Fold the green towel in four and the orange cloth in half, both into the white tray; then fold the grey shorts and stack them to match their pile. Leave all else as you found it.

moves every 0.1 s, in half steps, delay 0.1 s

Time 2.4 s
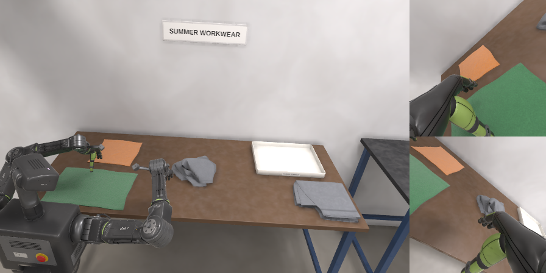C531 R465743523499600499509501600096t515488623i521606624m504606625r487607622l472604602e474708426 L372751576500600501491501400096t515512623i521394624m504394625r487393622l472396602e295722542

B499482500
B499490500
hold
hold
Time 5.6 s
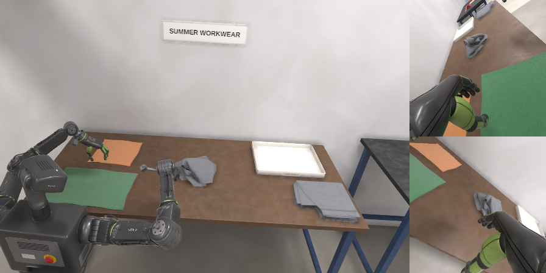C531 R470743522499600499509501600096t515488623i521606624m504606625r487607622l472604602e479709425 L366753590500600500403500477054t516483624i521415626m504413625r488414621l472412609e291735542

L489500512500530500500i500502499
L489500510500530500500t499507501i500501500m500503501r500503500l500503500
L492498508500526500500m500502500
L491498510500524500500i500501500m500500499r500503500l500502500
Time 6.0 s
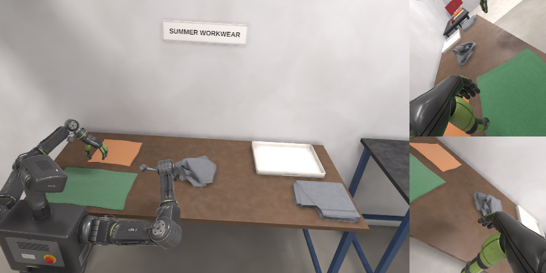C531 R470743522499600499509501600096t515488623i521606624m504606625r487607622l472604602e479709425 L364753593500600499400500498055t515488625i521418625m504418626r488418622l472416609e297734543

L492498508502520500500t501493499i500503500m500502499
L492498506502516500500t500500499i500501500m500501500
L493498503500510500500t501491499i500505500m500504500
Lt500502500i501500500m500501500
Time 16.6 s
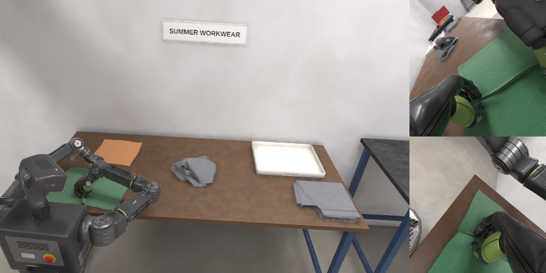C531 R356787548500600500401499511014t517539620i521566624m504570624r488571622l473573609e450753523 L361788595500600500401500511016t516462620i521433624m504429624r488428622l472426609e294752542

Rt499490503i500503501m500501501r499500500l500501500 Lt499509503i500498501m500499501r499500500l500500501
Rt499485503i500507501m500503501r500505500l500505500 Lt499514503i500494501m500497501r500496500l500496500
Rt499485502i500508501m500504501r500506500l500506500 Lt499514502i500494501r500495500l500495500
Rt499488501i500507501m500504501 Lt499512501i500494501m500497501
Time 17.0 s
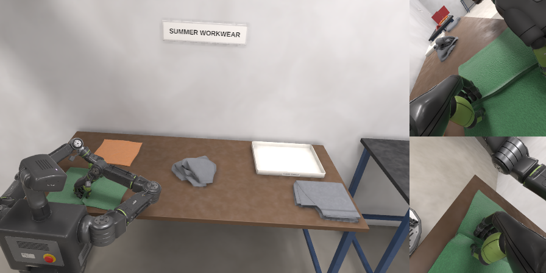C531 R356787548499600500401499511027t515528623i521569625m504571624r487571622l473574609e450752523 L361788595500600500401500511028t515472624i521431625m504429624r488429622l472427610e294752542

Rt500491501i501505501m500503501 Lt500509501i500496501m499497501
Rt500499501i501502501m500501501r500495500l500495500 Lt500497500i500500501m500499500r500506500l500506500
Rt501510499i500496500m500498500r500494500l500494500 Lt501488499i500505500m500502500
Rt502521496i499490498m500495499 Lt501478495i500510498m500505499
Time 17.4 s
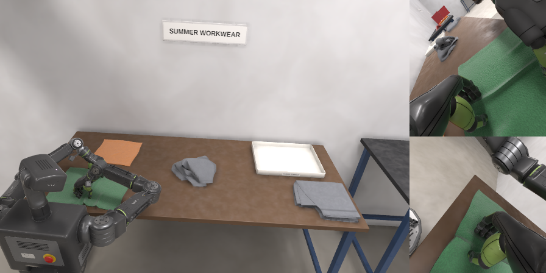C531 R356786548499600500401499511038t515520624i521573626m504573625r488571622l472573609e450752523 L361787595500600500401500511036t515478624i521427626m504427625r488430622l472428609e294752542

Rt502527492i499486496m500493498 Lt502477494i500512497m500506499
Rt502526491i500486496m500492498r500497500l500497500 L500502498t502481494i500511497m500506499r500502500l500502500
Rt501513496i500492498r500496500l500496500 Lt501493499i500505499r500503500l500503500
Rt501509497i500492499m500496500r500496500l500496500 Lt500496499i500505499m500503500r500504500l500504500
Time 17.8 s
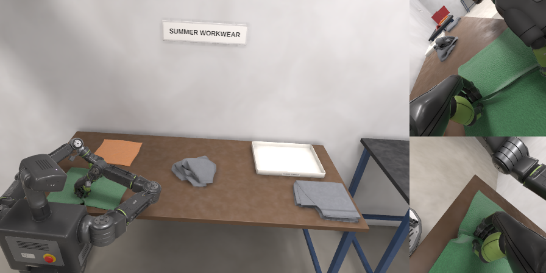C531 R356787548500600500401500511005t517544619i521563623m504565623r488567622l472569609e450753523 L361788595500600500401500511006t517457620i521437624m504434624r488434622l472432609e294752542

Rt500506498i500493499r500496500l500496500 Lt500498500l500504500
Rt501511495i500490497m500495499r500496500l500496500 Lt500492497i500508498m500504500r500503500
Rt501510496i500491497m500495499 Ll501502500
Rt502518492i499486496m500493498r500497500l500498500 Lt502483492i499514496m500506499r500502500l501502500
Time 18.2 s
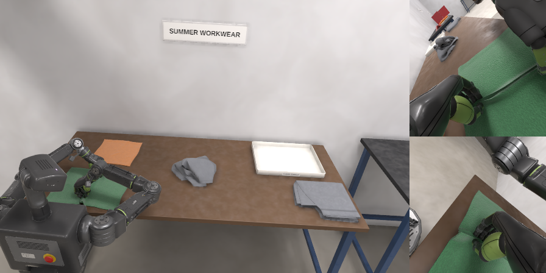C531 R356787548500600500401500511004t517544620i521562624m504563624r488562622l472564609e450753523 L361788595500600500401500511004t517456620i521437624m504437624r488438622l472436609e294752542

Rt502519491i499486495 Lt502479490i499516495m500507498r500502500
Rt503524487i499482493m500491497l500498500 Lt503475486i499518493m500508497r500502500l500502500
Rt503526486i500480493m501490497r500498500l500498500 Lt503474485i499520493m500508497r500503500l500502500
Rt504526485i500480492 Lt504473484i499521492m501509497l500502500
Rt504527485i500479492m501490496r500498500l500498500 Lr500502500l500502500
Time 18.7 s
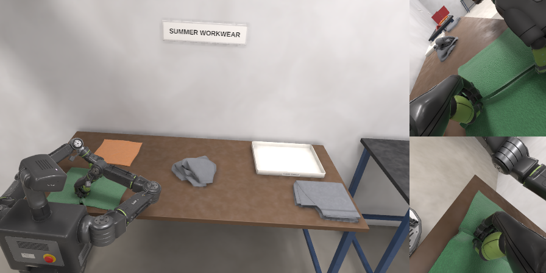C531 R356787548500600500401499511002t517545621i520562625m504562625r487559622l472560609e450752523 L361788595500600500401500511001t516455621i519438625m504440624r488442622l473439609e294752542

Rt504528484i500478492m500489496r500497500l500498500 Lt504472484i500522492m501509497r500502500l500502500
Ll500502500
Ri500478491m500488495l501498500 Li501522491m500510496
Rt503529483i498477491m501488495r500498499 Lt504471483i500523491r500502500l500502500
Rr500498499 Lm500511496
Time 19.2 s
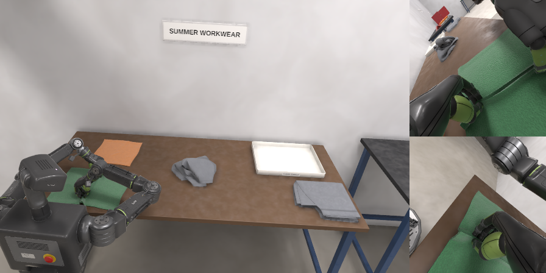C531 R356786548499600500401499511001t518544621i523561625m503561625r487557622l472558609e450752523 L361788595500600500401500511000t518455621i522439625m504441624r488443622l473442609e294752542

Rl500499500 Lt503470483
Rt501531482m500488495r500498500l500499500 Lr500501500l500501500
Lt505470482i503524490
R499496494r500497500l500499500 L500494502t505470482m502510496r500501500
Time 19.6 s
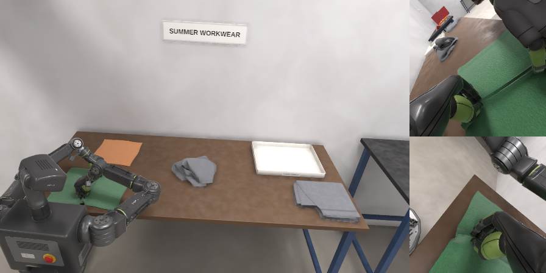C531 R356786549499600501401499511001t520544622i527560626m504559625r487556622l473557609e450752523 L361787595500600500401500511000t516455621i518438626m503441625r488445622l472443609e294752542

R499484494i493478490m501488495l500499500 L500484500l500501500
R499472494t500532481e501478502 L499472498r500501500
R499462496l500499500e499472504 L499460498502500499500t502469481m500510495
R499456496e495474505 L499454498504500499500
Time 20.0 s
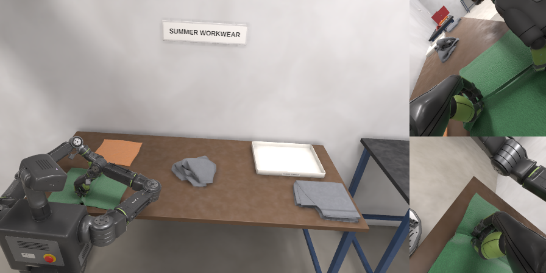C531 R356782548500600500401500511000t519544622i524561626m504558625r487554622l473556609e450749524 L361783595500600500401500511000t519455622i523438626m504442625r488446622l472444609e294750543

R499452496i496476489e490478506 L499450498
R499450496e490476506 L499450496502500500500i497525490r500501500
R499448496 L501446496
R497444495 L501446496502500500500l500501500
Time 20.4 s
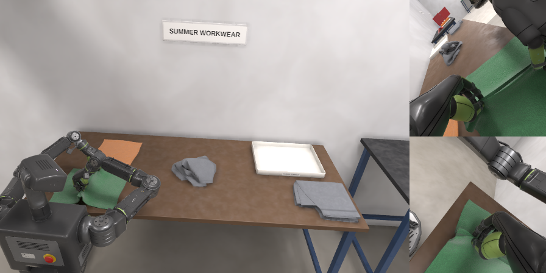C531 R356772548500600500401500511000t518545622i521561626m504558625r487554622l473555609e449744524 L360773595501600502401500511000t520454622i524439626m503444624r488447622l472444609e294745543

R499440498 L499440498504500499500t501469481i496525489m501509496
R499442498 L497440497504500499500e502460500
R497442495 L497440497504500499500i497526489
R497442495 L497440497506498499500
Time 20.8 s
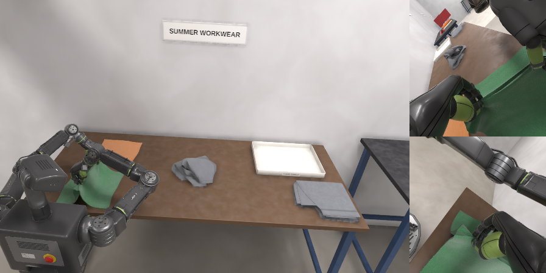C531 R356759548500600500401500511000t518545622i521561626m504558625r487554622l473555609e447736525 L360760595501600505401501511000t518454621i520438626m503445624r488447622l472445609e294737543

R497442495 L497444497506498499500
R495442495 L497442497506500499500t503469481r500501500
R495442495 L497444497506500499500
R495448495 L494448499506500499500
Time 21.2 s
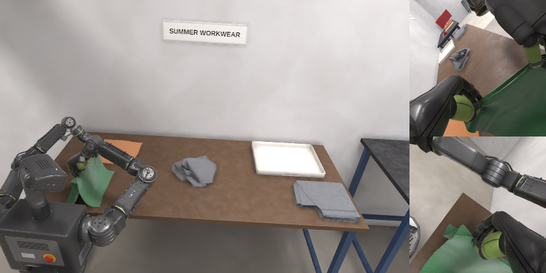C531 R355747548500600500401500511000t518545622i521561626m504558625r487554622l473555609e444730526 L360748594502600509401501511000t518453621i519438626m503445624r488448622l472445609e295731542

R495450497 L494450499506500501500
R495454497 L496452499
R495458495 L498458500504498499500
R497462495 L496464499504498499500
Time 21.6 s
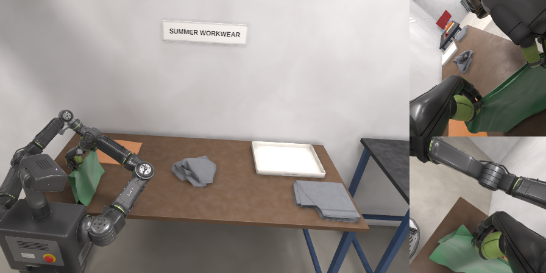C531 R354738548500600500401500511000t518545622i521561626m504558625r487554622l473555609e441725526 L359738594502599512401500511000t518453621i519438626m503445624r488448622l472445609e297725541

R497468497 L496470499504500499500
R497478495 L498480500
R497490495 L498492500502500500500
hold
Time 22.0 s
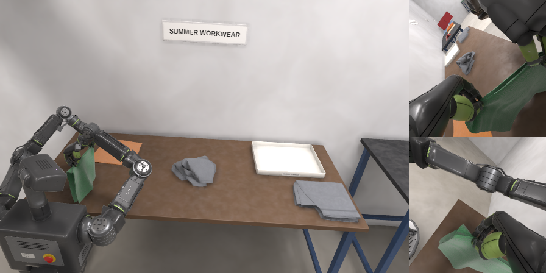C531 R354733548500600500401500511000t518545622i521561626m504558625r487554622l473555609e439722526 L358734594502599513401501511000t518453621i519438626m503445624r488448622l472445609e297723541

hold
hold
L500498500
hold
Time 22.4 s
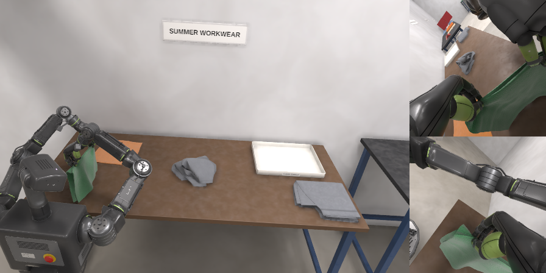C531 R354733548500600500401500511000t518545622i521561626m504558625r487554622l473555609e439722526 L358734594502599514401501511000t518453621i519438626m503445624r488448622l472445609e297723541

hold
hold
hold
hold
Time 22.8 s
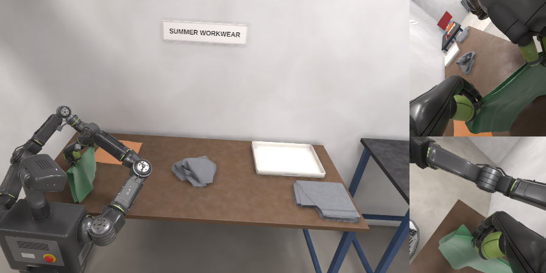C531 R354733548500600500401500511000t518545622i521561626m504558625r487554622l473555609e439722526 L358734594502599514401501511000t518453621i519438626m503445624r488448622l472445609e297722541

hold
hold
hold
hold
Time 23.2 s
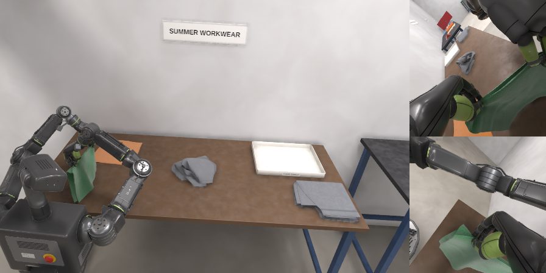C531 R354733548500600500401500511000t518545622i521561626m504558625r487554622l473555609e439722526 L358734594502599514401501511000t518453621i519438626m503445624r488448622l472445609e297722541

hold
hold
hold
hold
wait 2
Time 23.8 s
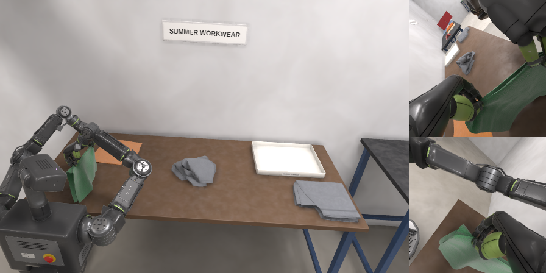C531 R354733548500600500401500511000t518545622i521561626m504558625r487554622l473555609e439722526 L358734594502599514401501511000t518453621i519438626m503445624r488448622l472445609e297722541

hold
hold
hold
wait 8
R497506497e502498499 L496508501
